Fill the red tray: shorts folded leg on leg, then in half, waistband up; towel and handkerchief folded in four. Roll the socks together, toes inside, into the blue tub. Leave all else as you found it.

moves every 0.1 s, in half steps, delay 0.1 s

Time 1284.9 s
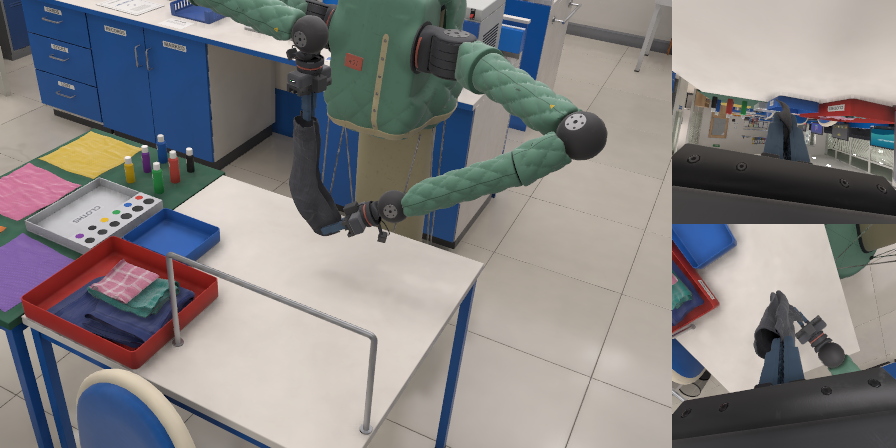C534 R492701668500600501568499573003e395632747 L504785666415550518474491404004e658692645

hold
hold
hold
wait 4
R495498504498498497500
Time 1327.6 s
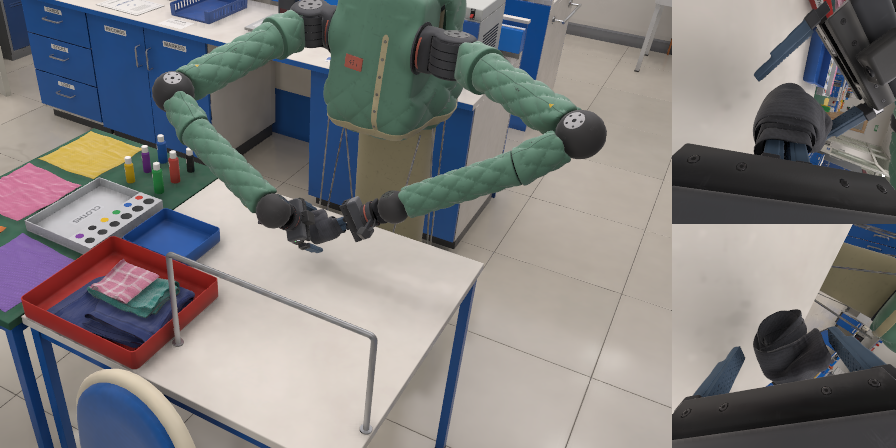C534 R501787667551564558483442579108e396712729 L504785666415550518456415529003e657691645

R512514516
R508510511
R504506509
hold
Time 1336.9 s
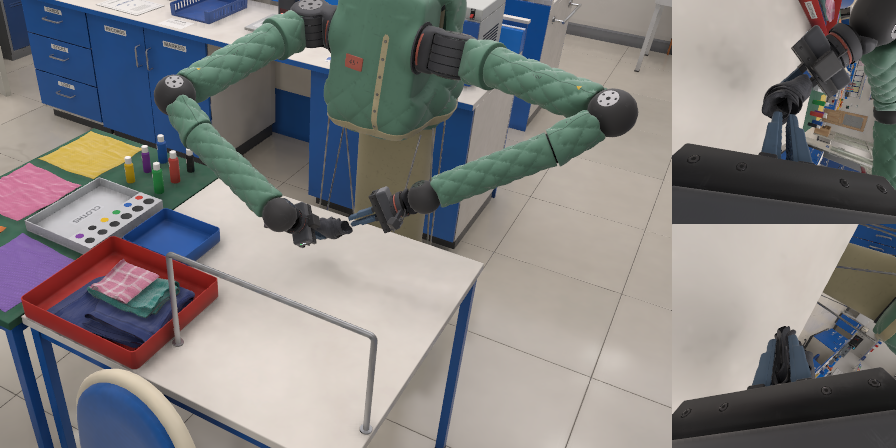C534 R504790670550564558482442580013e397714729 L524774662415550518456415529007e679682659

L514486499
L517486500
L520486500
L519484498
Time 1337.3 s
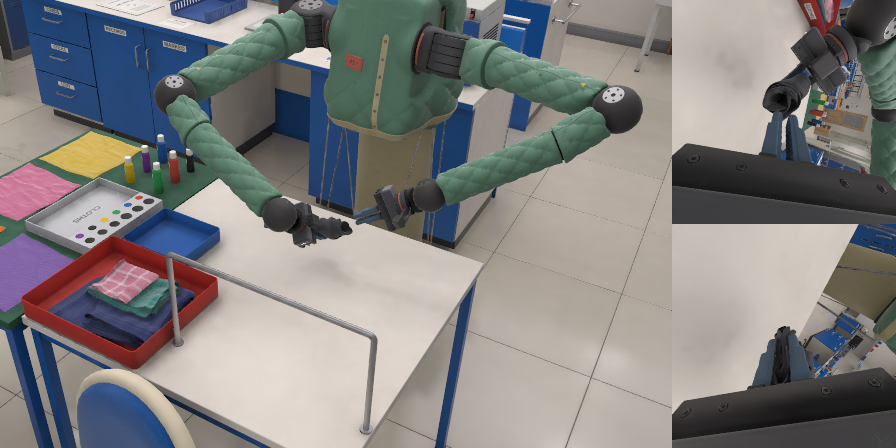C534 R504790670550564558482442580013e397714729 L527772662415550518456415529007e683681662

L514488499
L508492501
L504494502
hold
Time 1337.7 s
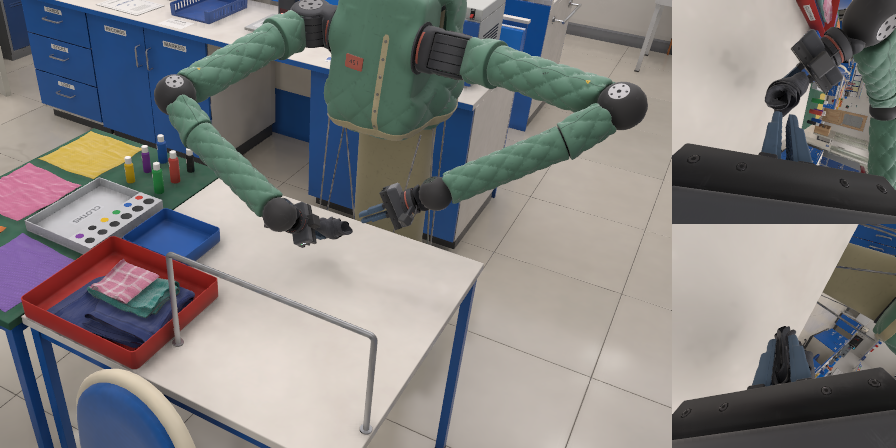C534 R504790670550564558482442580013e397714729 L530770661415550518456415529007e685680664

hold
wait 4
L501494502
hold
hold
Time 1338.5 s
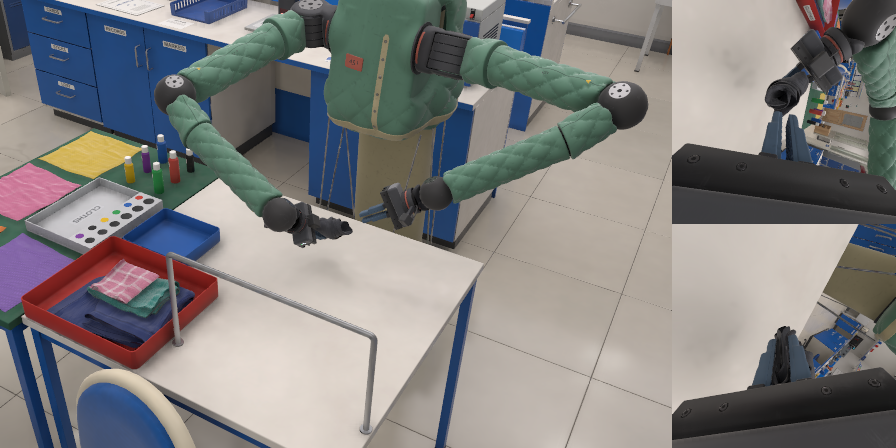C534 R504790670550564558482442580013e397714729 L530770661415550518456415529007e686680665

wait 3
L497498502500500500504
L496498501500500500511
L493500498
L489500496500500500513
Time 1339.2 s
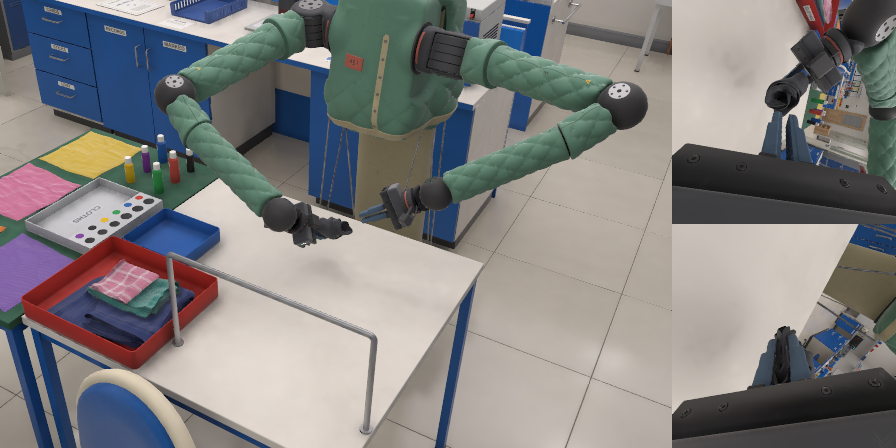C534 R504790670550564558482442580013e397714729 L529770660415550518456415529018e685680664

L488502497
L486502498499500498506
L486502498
L486504501
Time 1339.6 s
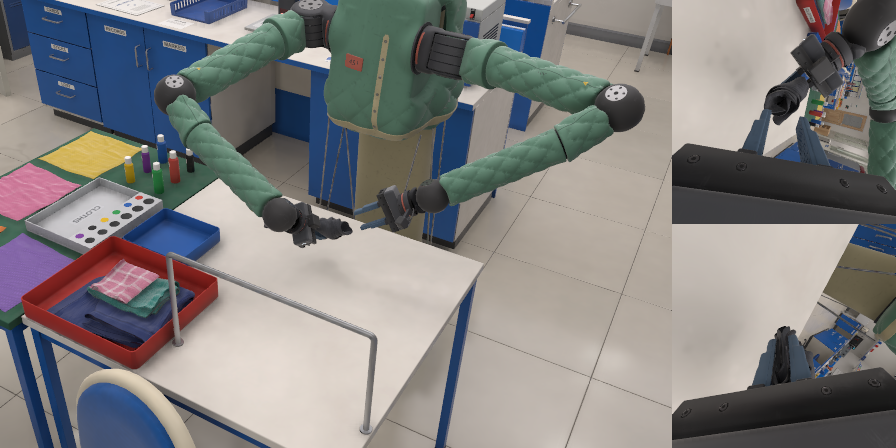C534 R504790670550564558482442580013e397714729 L526771659416550518456415529034e681680661

L486506505
L486504505
L486504505
L485506506
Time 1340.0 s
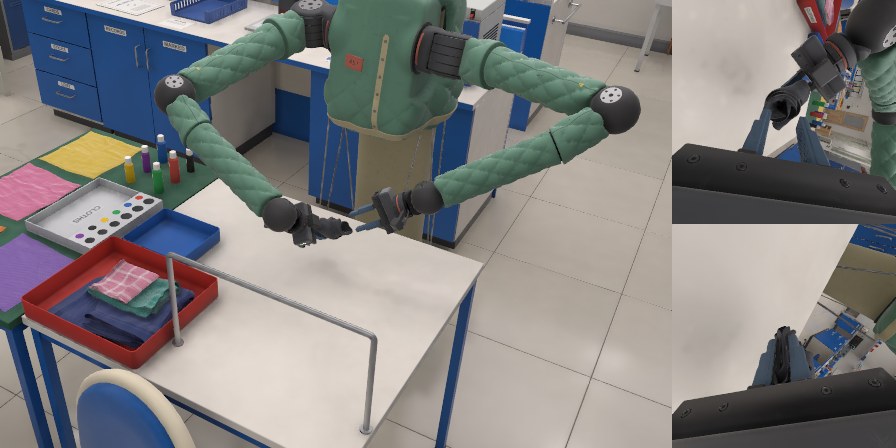C534 R504790670550564558482442580013e397714728 L524773659416550518456415529034e678681658

L483506508
L484506509
L486506508
L485504506
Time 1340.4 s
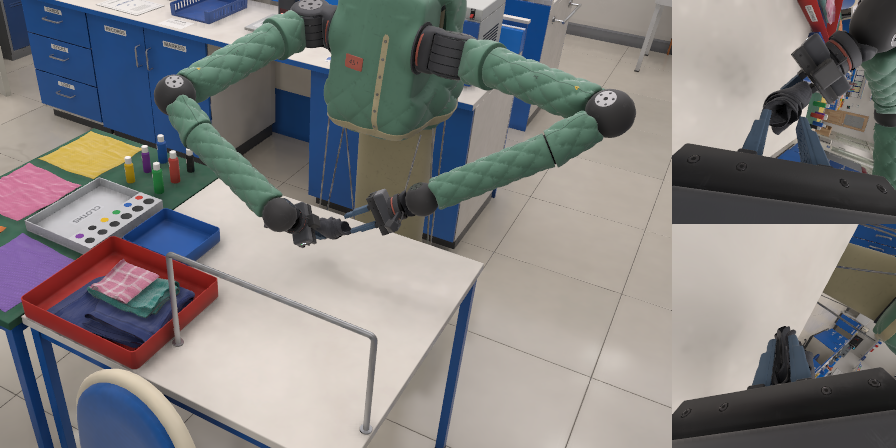C534 R504790670550564558482442580013e397714729 L520775660416550518456415529034e675682656

L485504506
L486506508
L488504507
L489502506
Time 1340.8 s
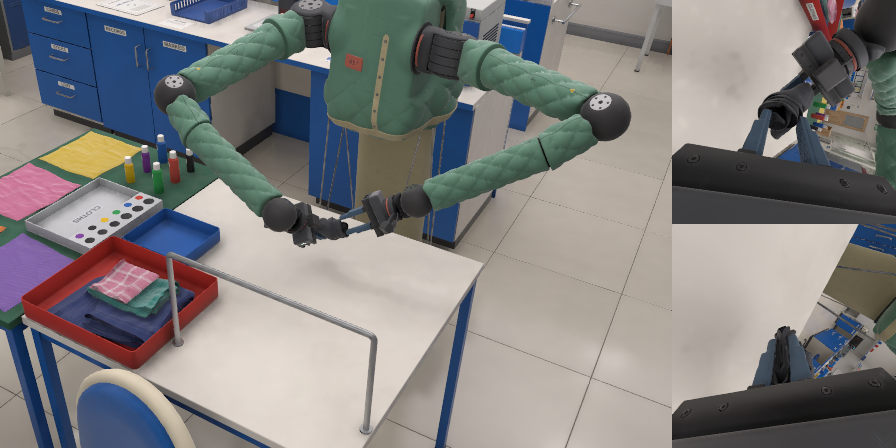C534 R504790670550564558482442580013e397714728 L517777661416550518456415529034e671683653

L492502506
L495500506
L496498505
hold
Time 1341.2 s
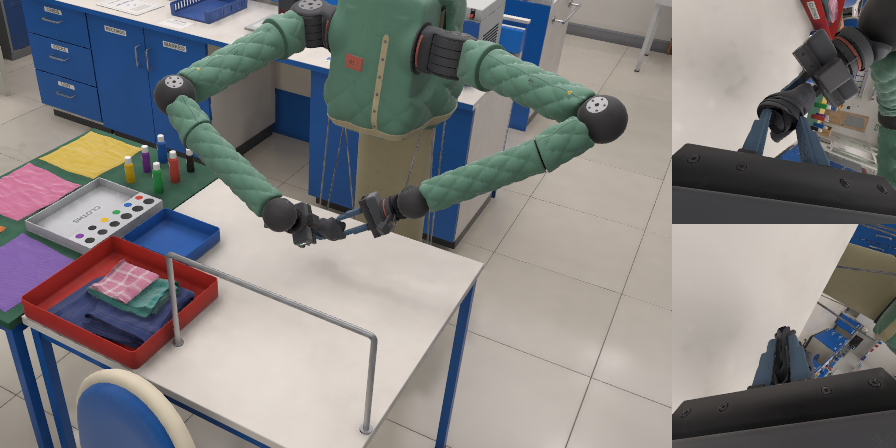C534 R504790670550564558482442580013e397714728 L516778661416550518456415529034e670684653

hold
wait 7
L502494503
L506492501
L510490500
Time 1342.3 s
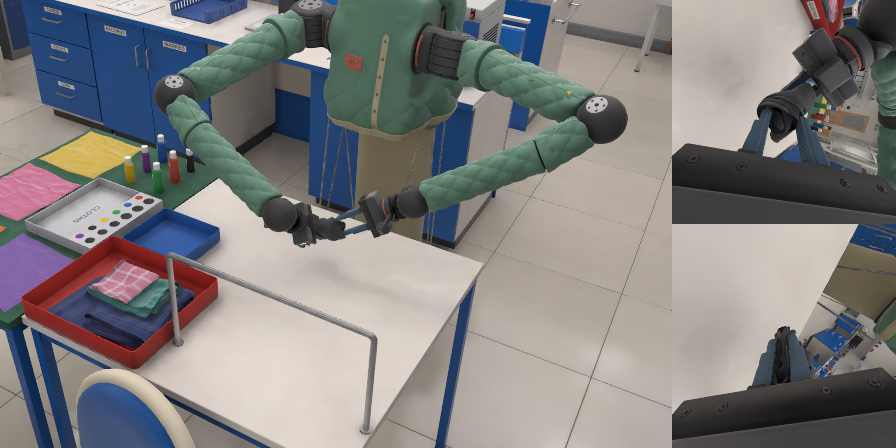C534 R504790670550564558482442580013e397714728 L516777661416550518456415529034e671684653

L514488499
L519486498
L522484499
L522484499
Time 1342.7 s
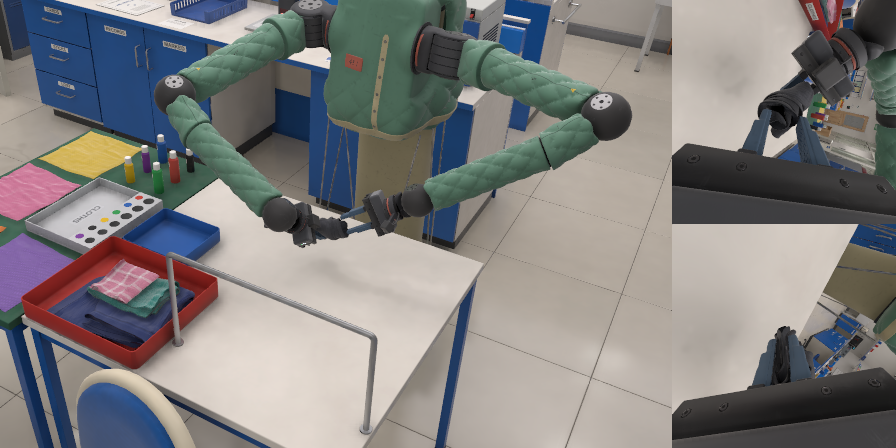C534 R504790670550564558482442580013e397714728 L520775661415550518456415529034e675682656

L520484497
L519486498
L517488500
L512488499
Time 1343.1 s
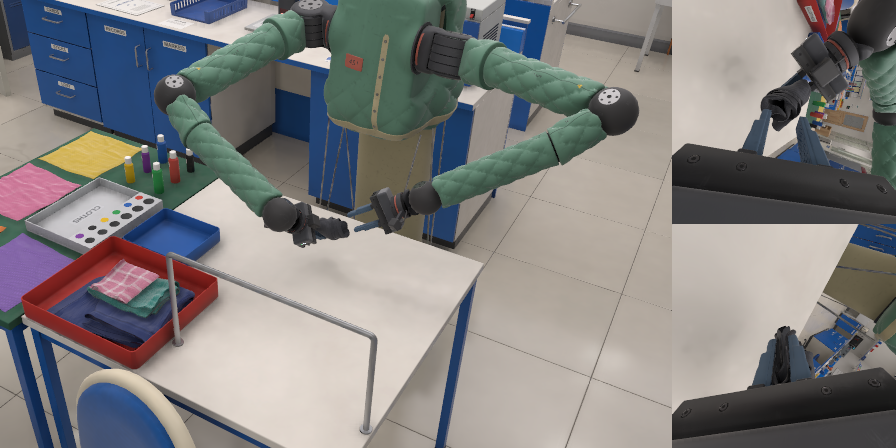C534 R504790670550564558482442580013e397714729 L524773660415550518456415529034e680681660

L508490501500500500500
hold
hold
hold
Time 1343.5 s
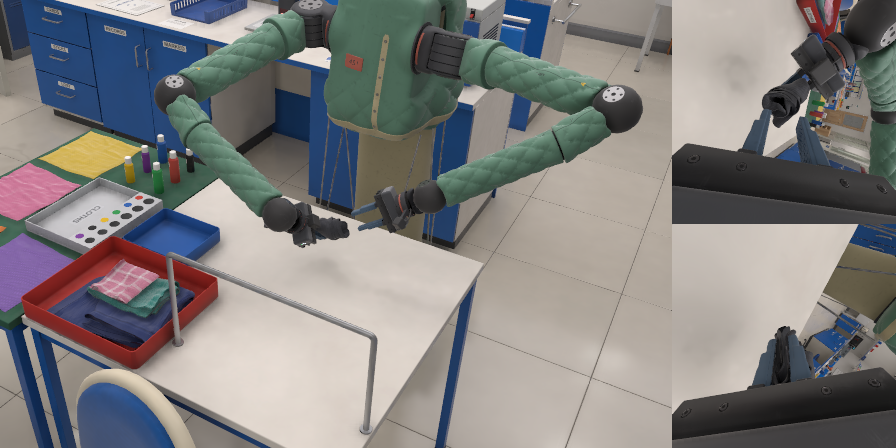C534 R504790670550564558482442580013e397714729 L526772659415550518456415529034e681681661

R489492506498502504500
R478488507495504506500
R462482509493506510500 L500496503
R450478510491508514500e473462520
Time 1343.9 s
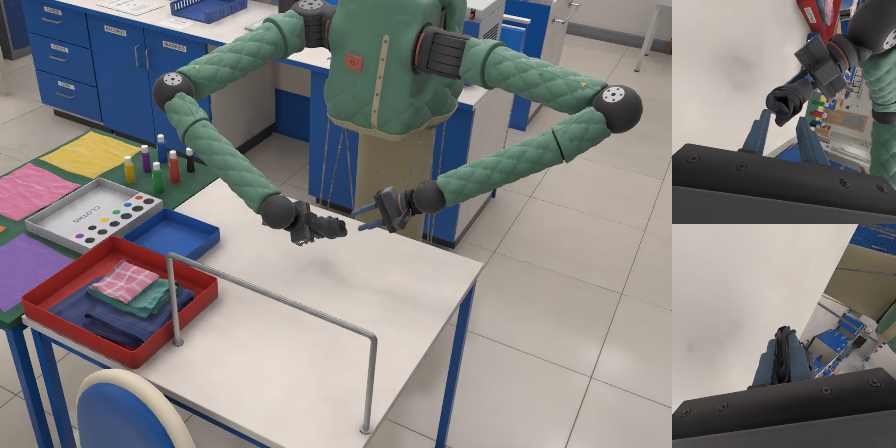C534 R500789670549567555485444581013e393711731 L526772659415550518456415529034e681681661

R434474509488512517500e464450529
R426472510486514518500e460450537 L500496503500500500508
R418476511485512521500e459456543
R418480511487512520500e464460542 L500496503500500500516
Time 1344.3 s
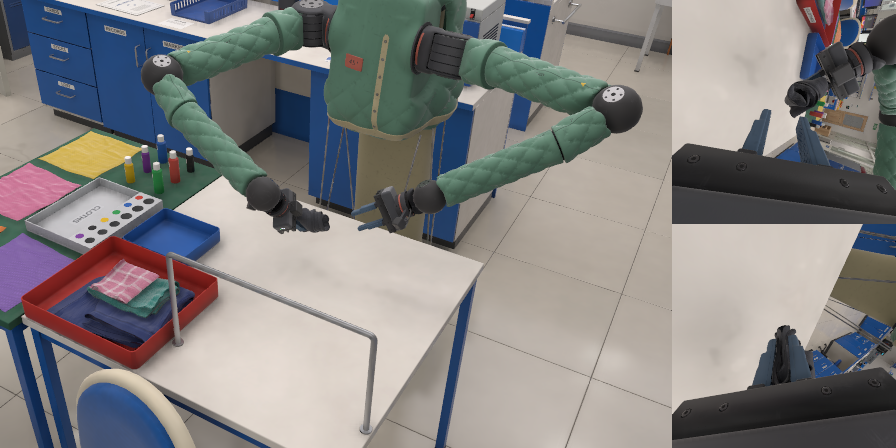C534 R486784672544578545500450587013e383699741 L526772659415550518456415529036e681681661

R414482509488512517500e465460543
R412482508489510516500e468466544 L500498503500500500508
R409482508489510516500e469470545
R407482509489510518500e470468547 L500496503500500500508
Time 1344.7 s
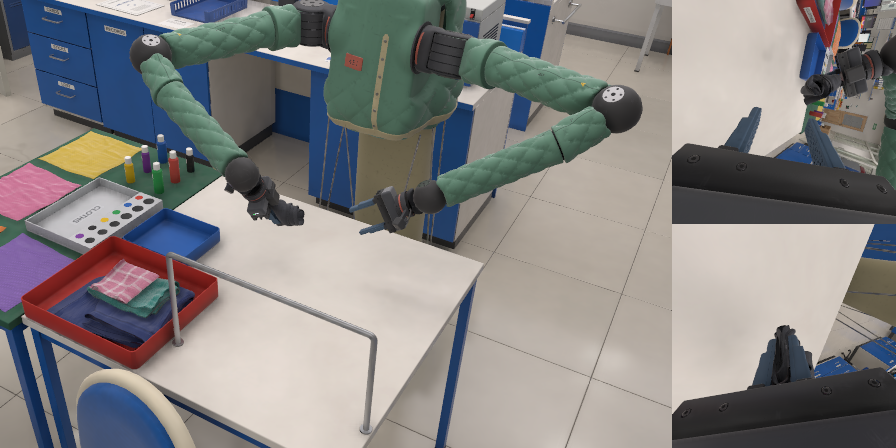C534 R467781674537586534512459590013e375690753 L526772659415550519456415529058e681681661

R407484509489510518500e473474545
R406488508489510516500e475478546 L501496504499500498508
R406488508489512516500e478478544 L500496503
R409492508488512517500e481480541 L500498503500500500508
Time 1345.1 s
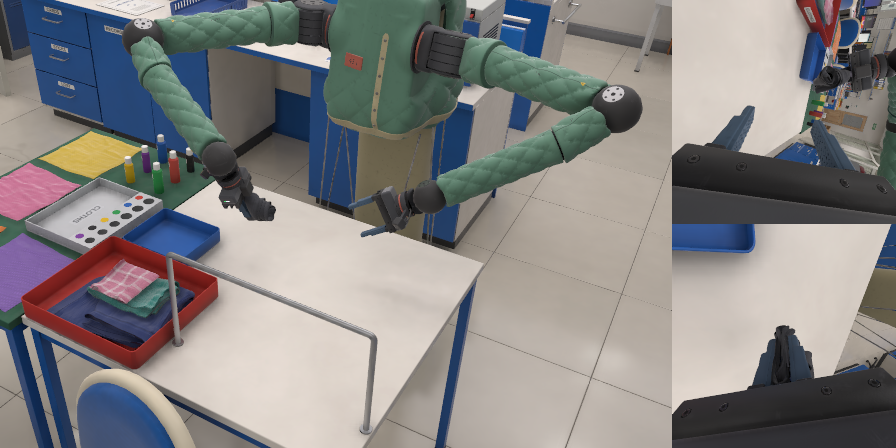C534 R447778675529593525524468592013e368683765 L526772659416550518456415529074e681681661

R408492506488510517500e481484541 Le492502493
R406494505489510516500e483492540 L501496502500500500508
R404498504489510516500e484492539
R396502505489510516500e486494538 L500498503
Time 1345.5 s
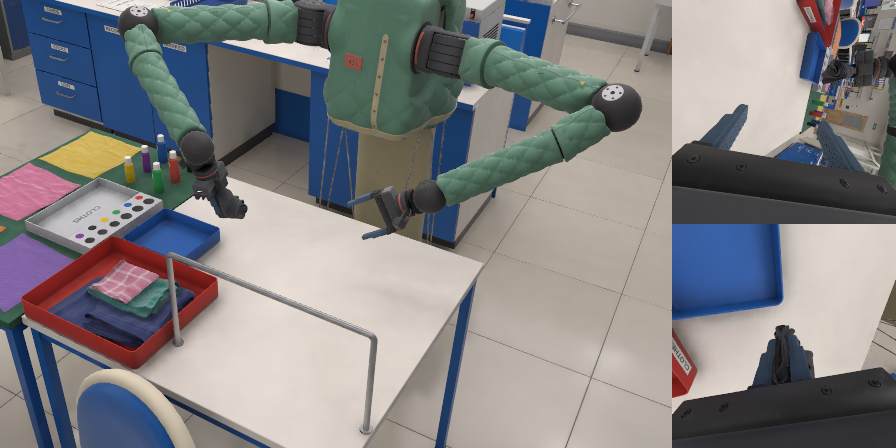C534 R427777676519597515534479592013e363680776 L526772659415550519456415529090e681680661

R396502505489510516500e488498534
R394506504489510516500e488502534
R402508503489510516500e490504527
R411512501489510516500e492506523
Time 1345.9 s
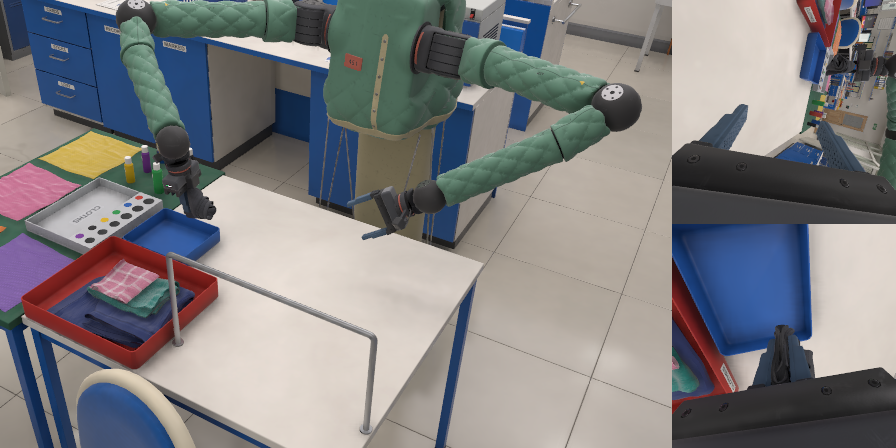C534 R405779677509599507542490590013e360679786 L526772659415550519456415529090e681680661

R427516499491510514500e498508507
R442524496491508512500
R461538494
R472556499
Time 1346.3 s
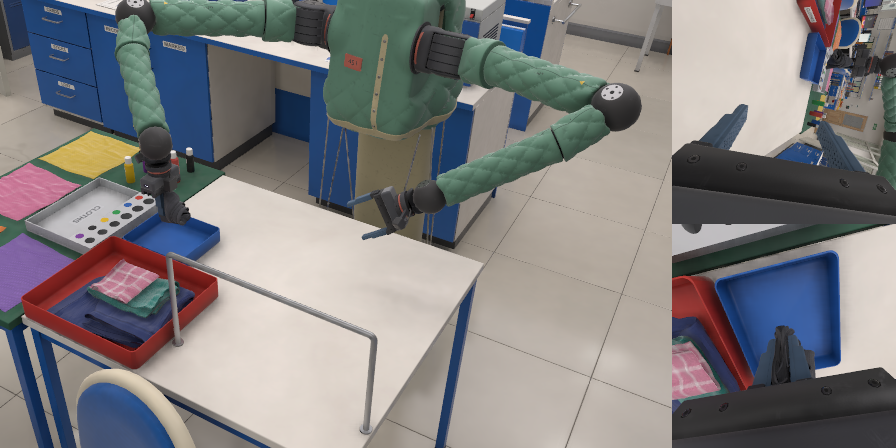C534 R390784676500600500548499588013e359681789 L526772659415550519456415529090e681680661

R483552500
R490538500e507520472
R496518501e506508478
R500502500e506506481
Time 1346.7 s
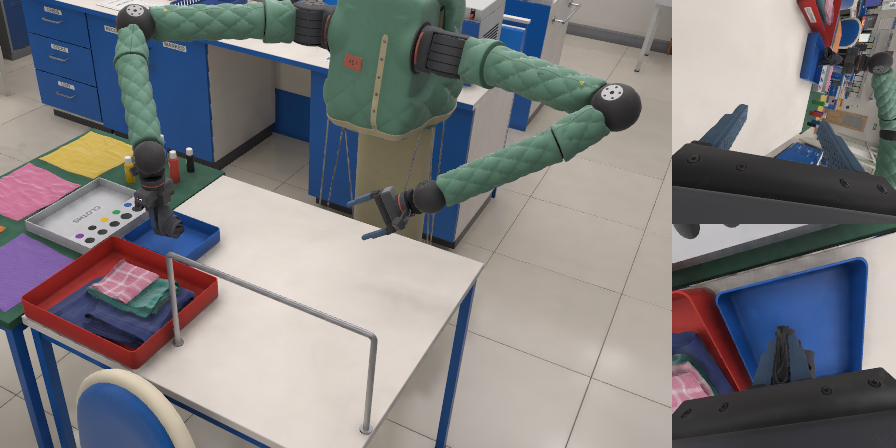C534 R387794675500600501548499588013e360684787 L526772659416550519456415529090e681680661

R501496502e503508488
R501496502498500501500
hold
hold
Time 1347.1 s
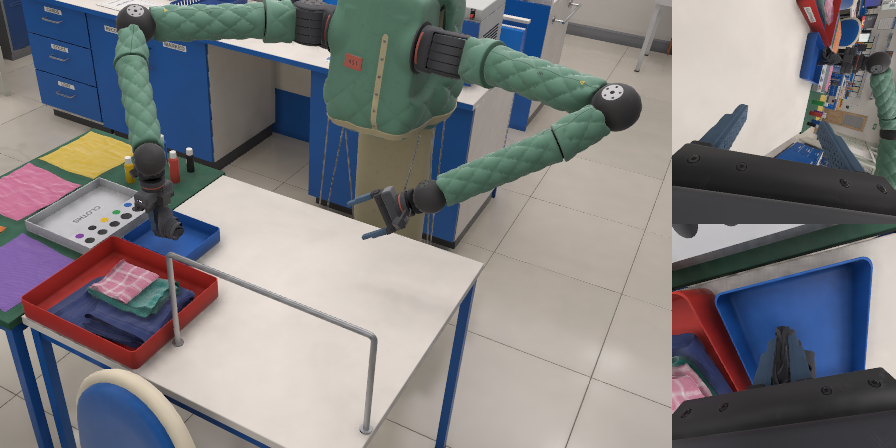C534 R387794675500600500548500588013e360684787 L526772659415550519456415529090e681680661

hold
hold
R500496503498502501500
R501496502
hold
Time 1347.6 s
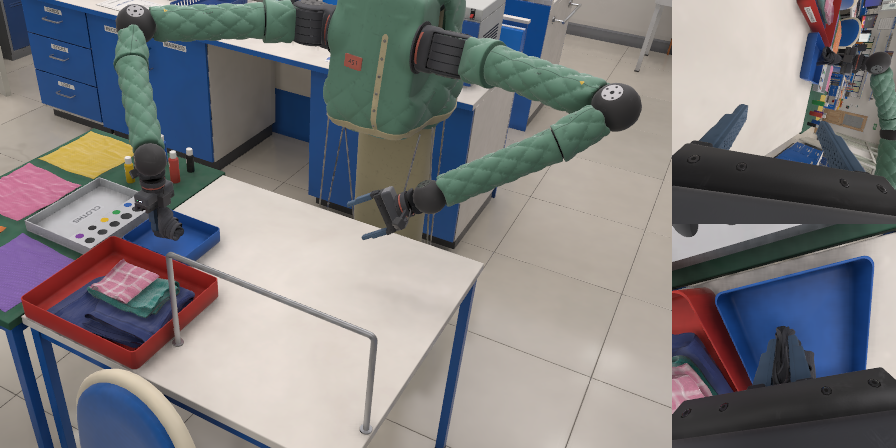C534 R387794675499600500548500588013e360684787 L526772659415550519456415529090e681680661

hold
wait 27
R498500501
R496502498
R496504495497500502500
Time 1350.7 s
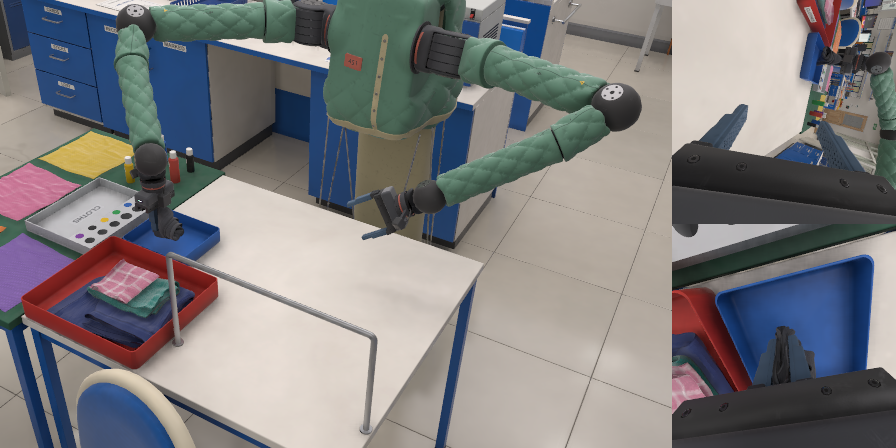C534 R387794675499600500548500588013e360685787 L526772659415550519456415529090e681680661

R496506495
R498506497496500501500
R495506496496500501500
R495508496494502502500
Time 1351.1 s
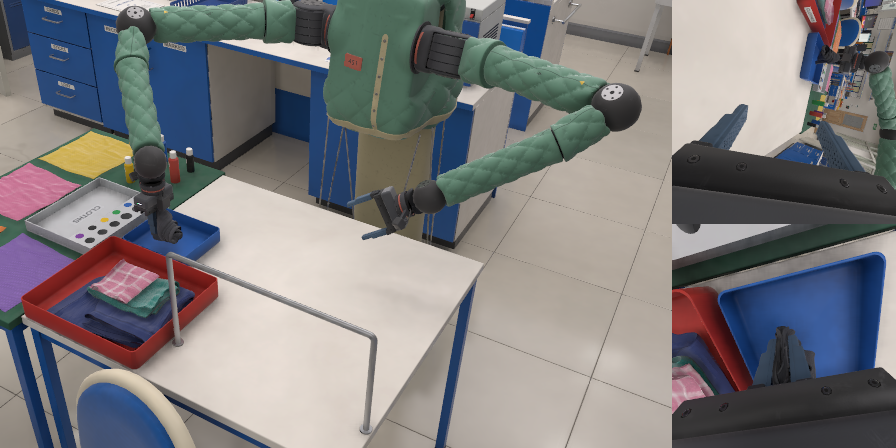C534 R386796673499600498548503588013e360686786 L526772659415550519456415529090e681680661

R496508495494502502500
R498508497495500504500
R496506498495500504500
R496508498494500502500
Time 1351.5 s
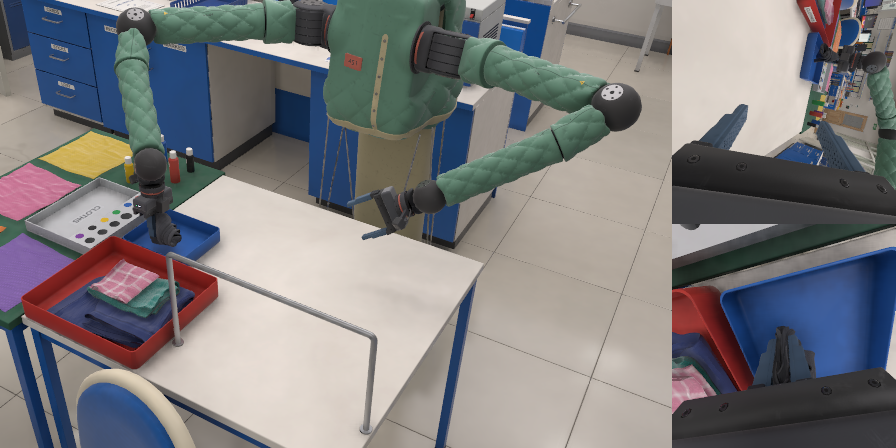C534 R386798672497600495548506588013e360687786 L526772659415550519456415529090e681680661

R497508500494500502500
R499508498494500502500
R500508500492500503500
R500508503489502506500
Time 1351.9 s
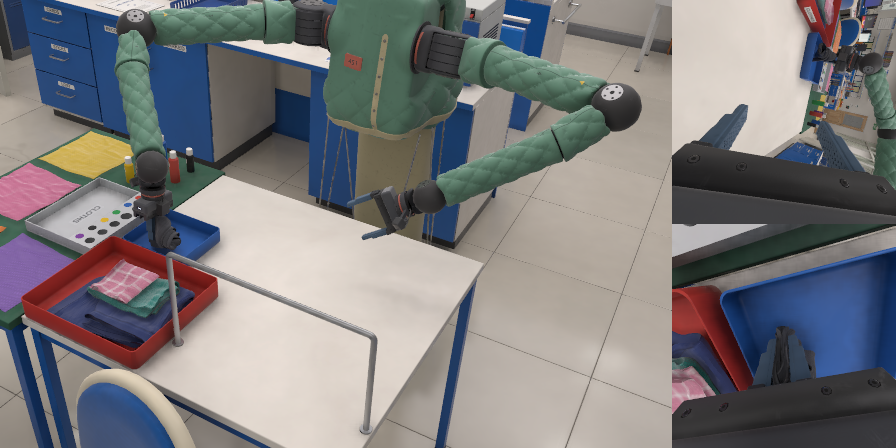C534 R385801671495599491548510587013e360688787 L526772659415550519456415529090e681680661

R501506504488502507500
R501506504488500507500
R499506506489500506500e502504493
R500508507489500506500
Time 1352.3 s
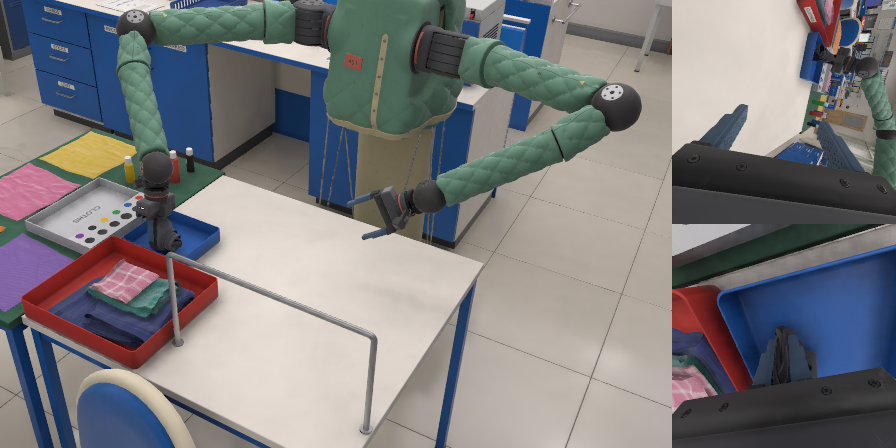C534 R385803672490598482547520586013e359688789 L526772659415550518456415529090e681680661

R502506506489500506500
R503504508489500506500
R502504509489500506500
R503504508489500506500
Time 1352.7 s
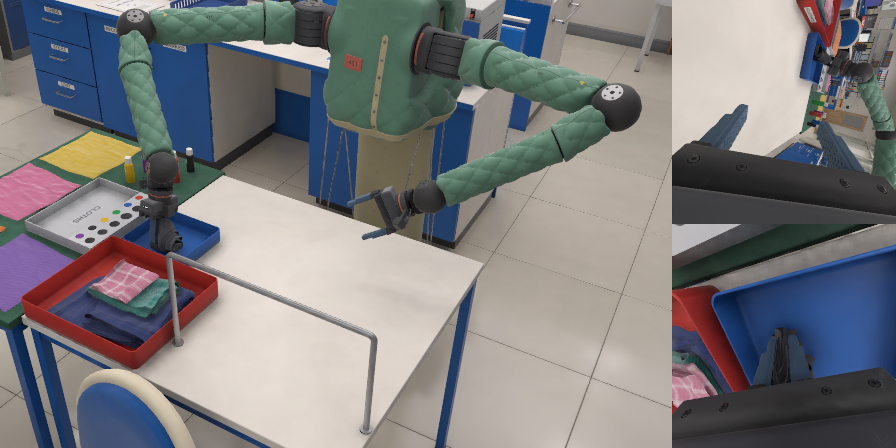C534 R386804673487596476547527584013e358689792 L526772659415550519456415529090e681680661

R503504508491500504500
R503504508491500504500
R504504509491500504500
R504502509494500505500
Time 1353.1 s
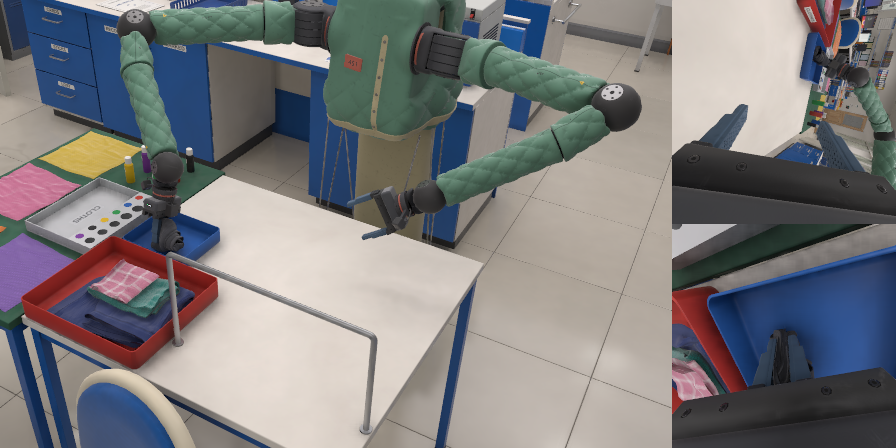C534 R386805674484594470545534582013e357691795 L526772659415550519456415529090e681680661

R502500506495500504500
hold
hold
hold
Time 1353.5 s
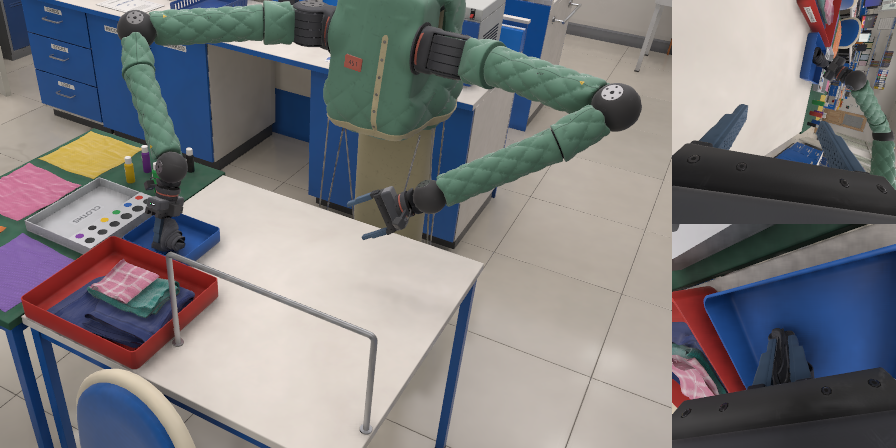C534 R387806675482593467545537581013e357692796 L526772659415550519456415529090e681680661

R500500503
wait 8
R501498504
R502498506502500499510
R504498509502500499509
R506498511502500499527
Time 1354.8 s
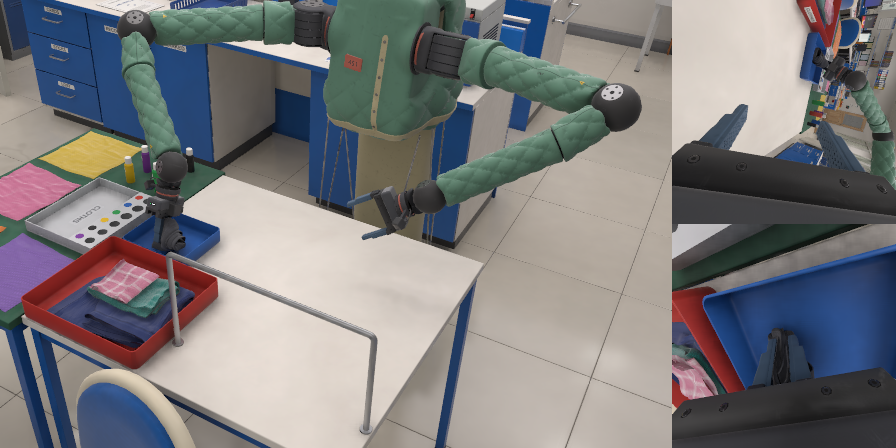C534 R387806675483593468545537582014e357692796 L526772659415550519456415529090e681680661

R505498514
R505496514502500499532
R506496515504500499500
R506496515506500498516
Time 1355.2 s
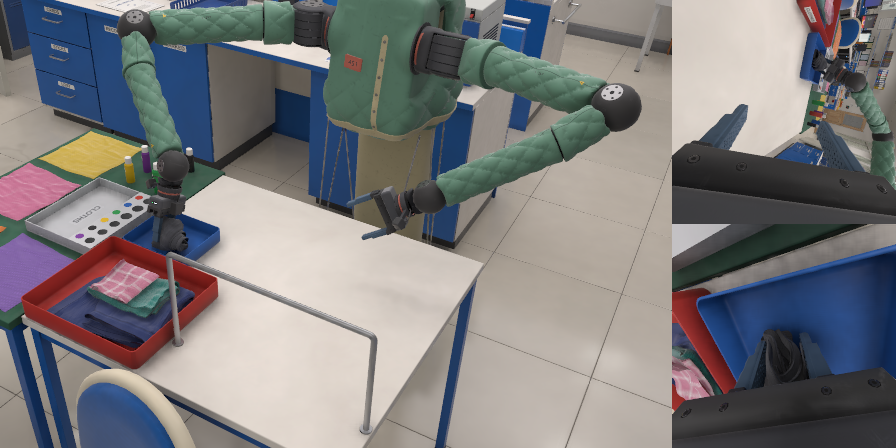C534 R388806678483594469545535582054e357691797 L526772659415550519456415529090e681680661

R508496514506500495500e502494486
R508498517506502495514e503492488
R508496517506500498500
R508496517506500498510
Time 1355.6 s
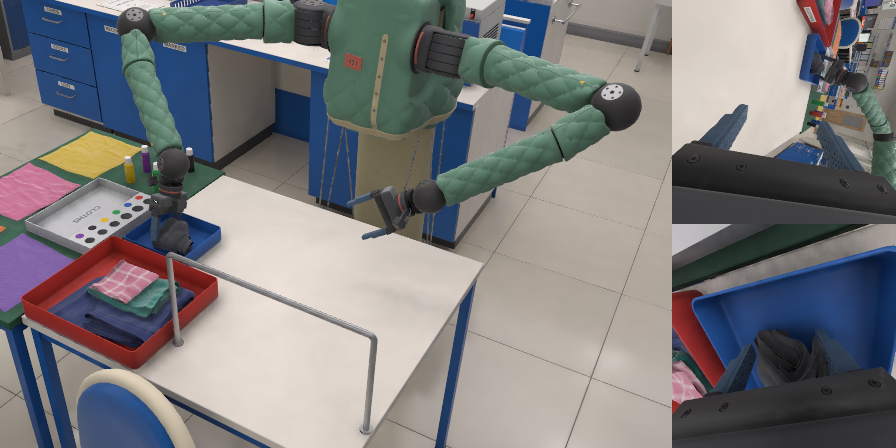C534 R390805680485595474546530583081e357689797 L526772659415550519456415529090e681680661

R507494512505500496500
R506496511503500498504
R503496508502500499500
R502496506502500499500
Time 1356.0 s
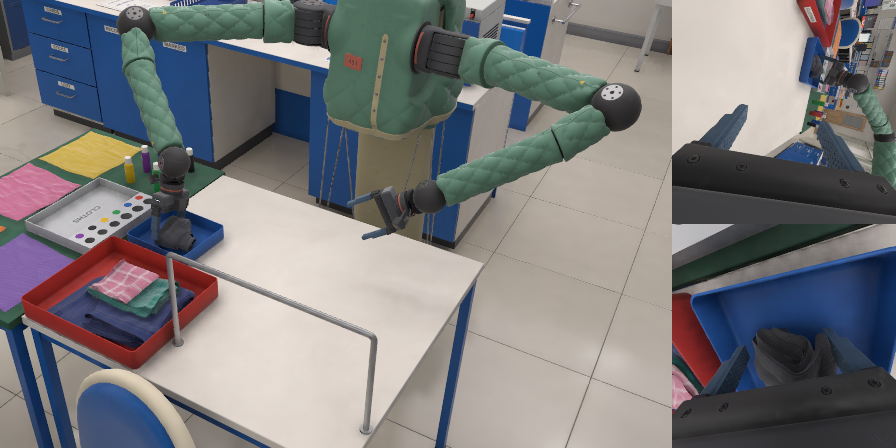C534 R391805683487596477547526584095e357689798 L526772659415550519456415529090e681680661

hold
hold
R500498503
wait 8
R501498504503500498503
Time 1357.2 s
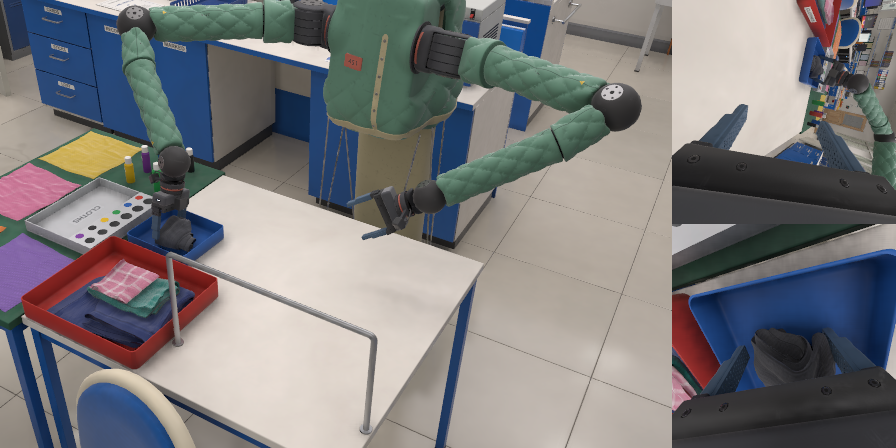C534 R392805683488597477547526585095e357689798 L526772659415550519456415529090e681680661

R501498504506500498507
R501498502509500496500
R502500503512500493506
R502500503516500491500
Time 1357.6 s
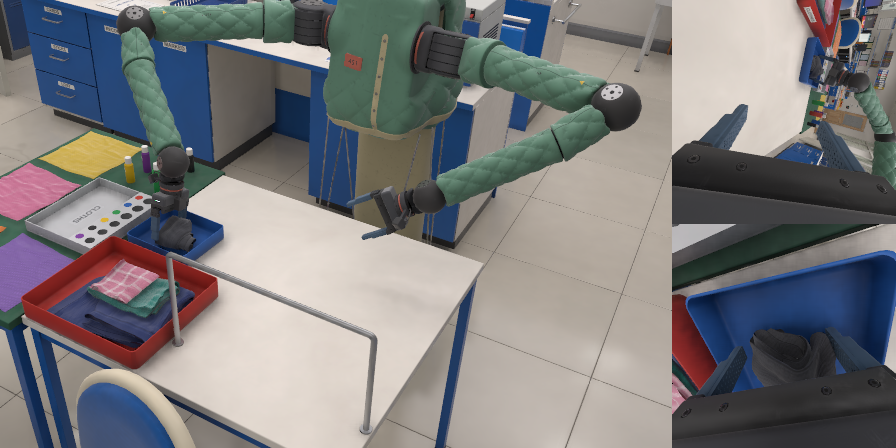C534 R392805684491598484548518586108e357688796 L526772659415550519456415529090e681680661

R502500503517500490500
R506500501516500491500
R507500500512500493500
R512500496511500494500
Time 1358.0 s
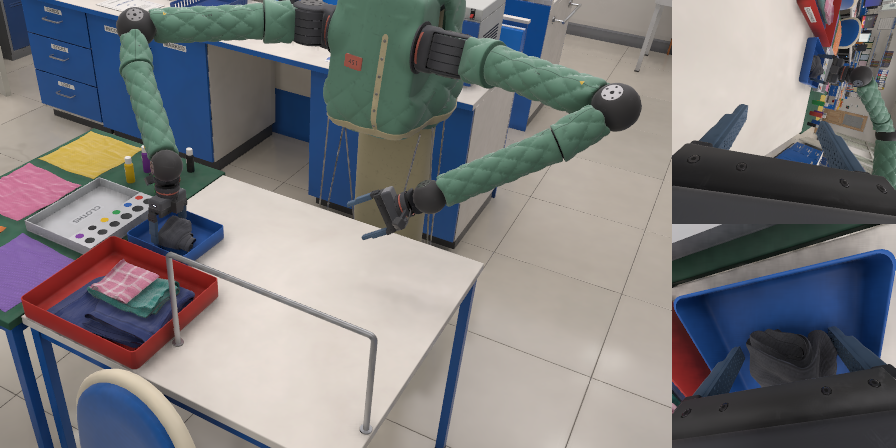C534 R393806683497600494548507587108e358689791 L526772659415550519456415529090e681680661

R515500494508500497500
R514498495505500496500e509504468
R509498498503500498500e508500474
R504498499
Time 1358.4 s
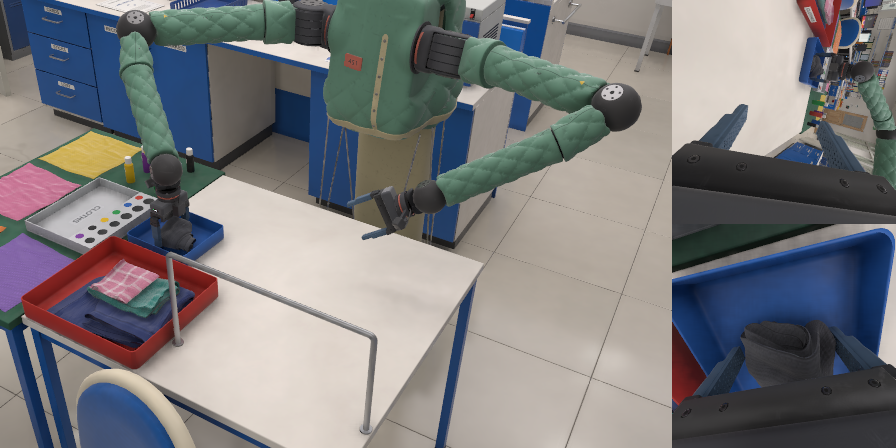C534 R395806682500600500548500587108e360688787 L526772659415550519456415529090e681680661

hold
R500496503
hold
hold
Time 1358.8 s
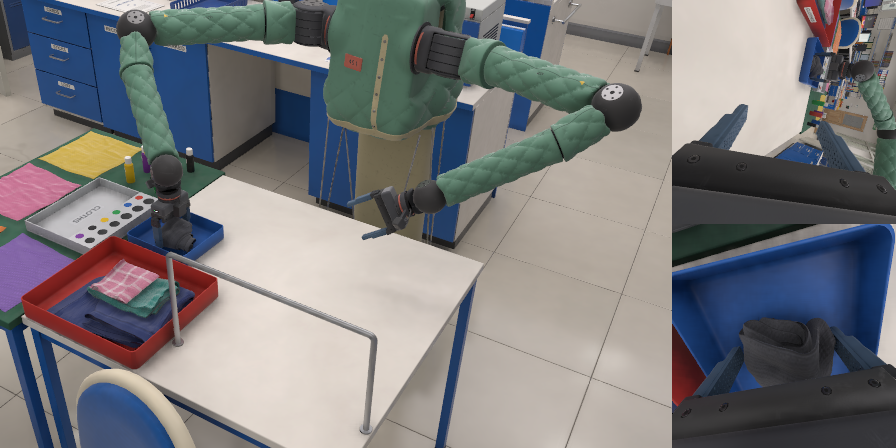C534 R396806682500600500548500588108e360688786 L526772659415550519456415529090e681680661

hold
R498498501500500500489
R498498501500500500477
R500498500
R500496500500500500474
R497496500
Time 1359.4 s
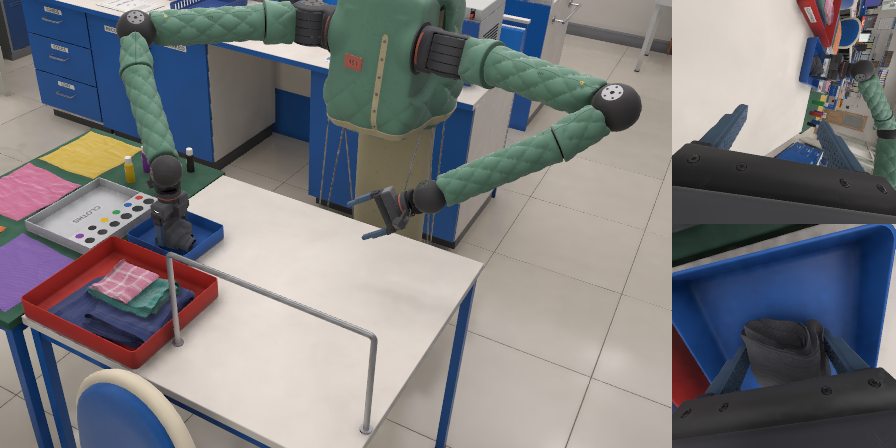C534 R396806681500600500548500588076e360688786 L526772659415550519456415529090e681680661

R497498500500500500490
R498498501500500500490
R500498500500500500490
R500498500500500500490
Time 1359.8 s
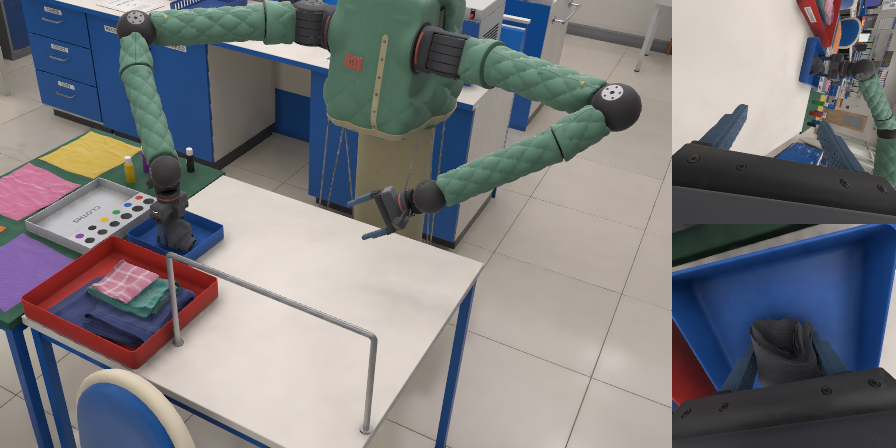C534 R395806681500600500548500588063e360688786 L526772659415550519456415529090e681680661

R498498501500500500490
R498498501500500500490
R497498500500500500490
R498496501500500500490
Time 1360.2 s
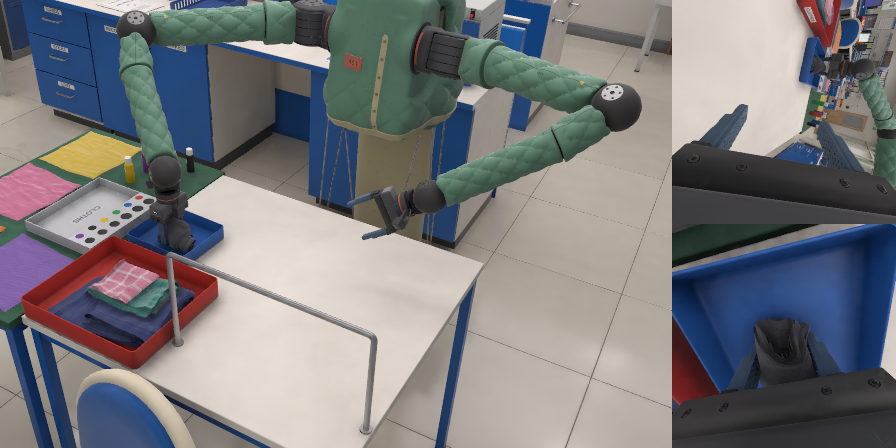C534 R395806680500600501548499588043e360689785 L526772659415550519456415529090e681680661

hold
hold
R500498503498500501497
hold
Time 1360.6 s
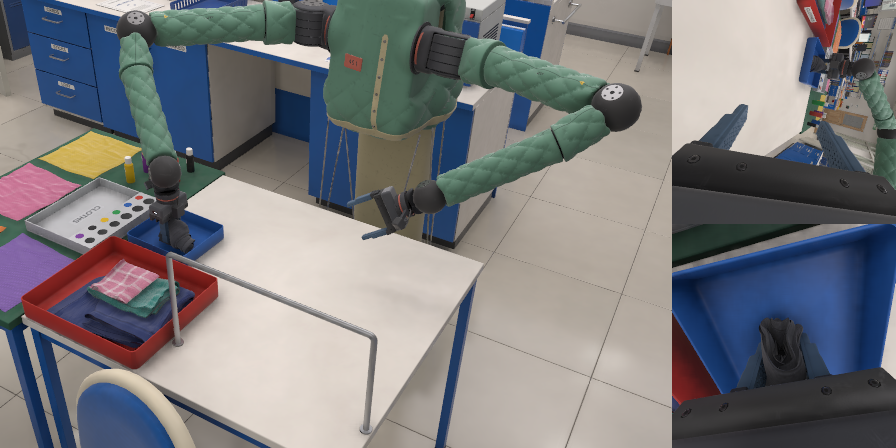C534 R395806680500600501548499588036e360688785 L526772659415550519456415529090e681680661

hold
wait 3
R500500503
hold
hold
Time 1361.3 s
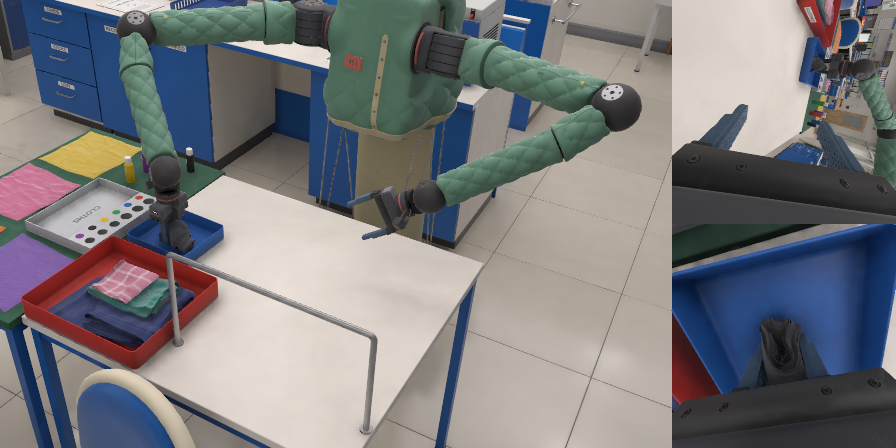C534 R395806680500600500548500588036e360689785 L526772659415550519456415529090e681680661

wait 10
R498496501497500500500
R500496500494500502500
R499494498491500504500
R498492497489500506500
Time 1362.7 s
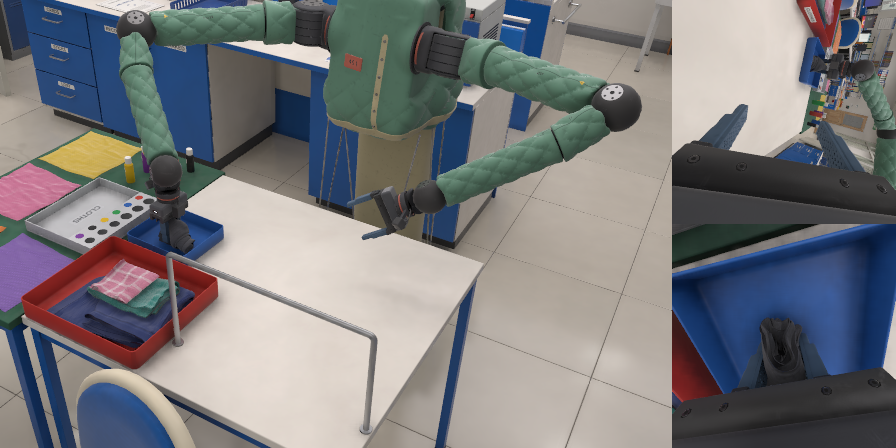C534 R395806680498600497548504587036e360688787 L526772659415550519456415529090e681680661

R495490496485500506500
R496490495482500509500
R496492495482500509500
R495492494483500510500
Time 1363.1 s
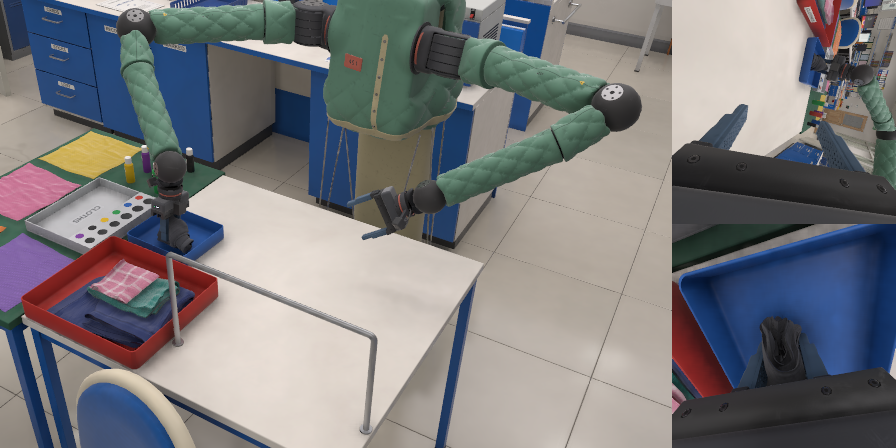C534 R394804678492598485548517586035e358688791 L526772659415550519456415529090e681680661

R494494492483500510500e500502497
R493494490482500509500
R493494490482500509500
R494496492482500509500
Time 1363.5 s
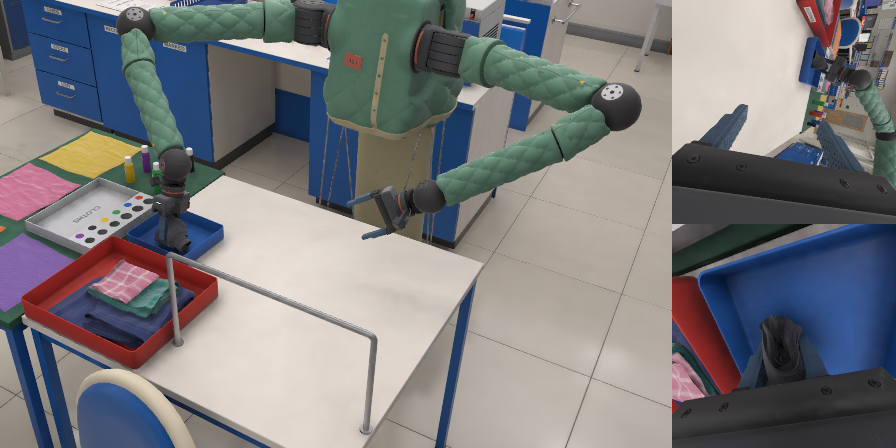C534 R393804676485595472546531583035e358689793 L526772659415550519456415529090e681680661

R494496492480500510500
R494496492481502512500
R495496494483500510500
R498496497483500508500
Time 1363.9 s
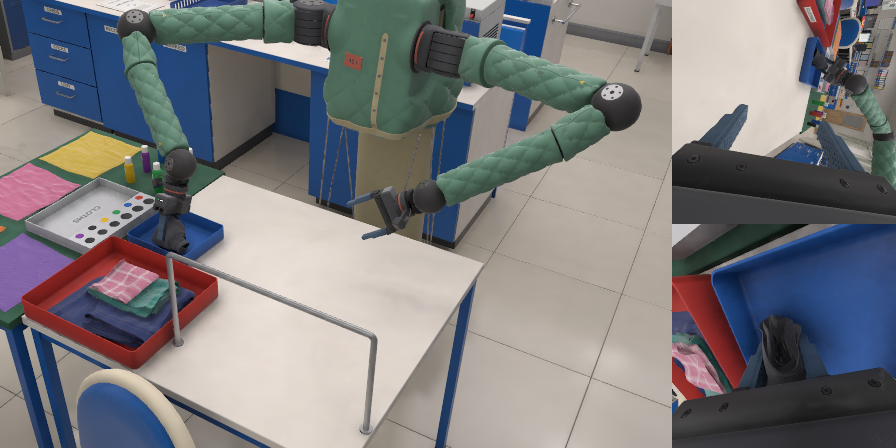C534 R391803674478589460543546578035e357692796 L526772659415550519456415529090e681680661

R501500504488500507500
R503502508491500504500
R504502509
R504504509498500501500
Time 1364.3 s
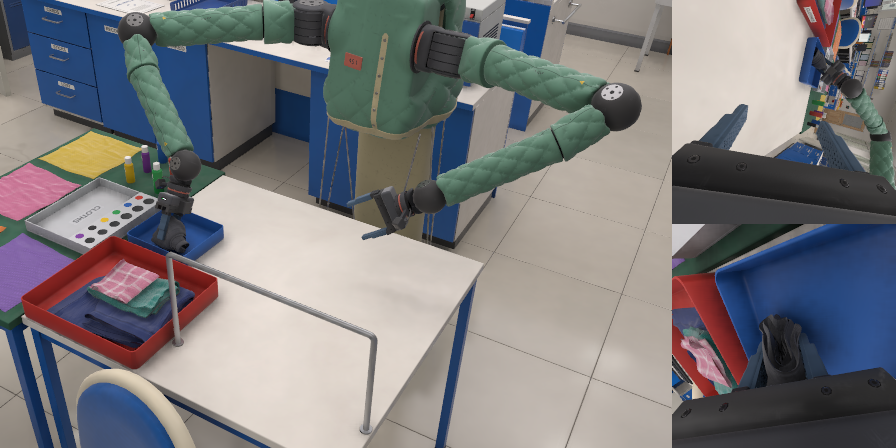C534 R392804675475585454542552574035e357695799 L526772659415550519456415529090e681680661

R502500506498500501500
hold
hold
R501498502
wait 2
